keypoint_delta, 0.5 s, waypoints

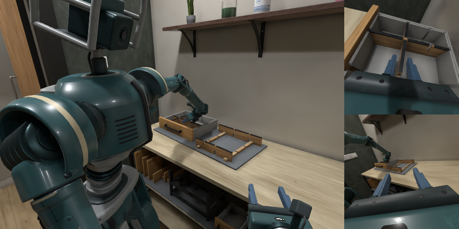R 222 363 400, 21 -1 98, 98 0 -21, 60. L 73 521 1311, -52 61 61, 76 0 65, 28. Base. Camera 1411, -2 34 94, 100 5 0

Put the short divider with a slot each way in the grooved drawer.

R500500500 L506458481499501500499501500 B500500500
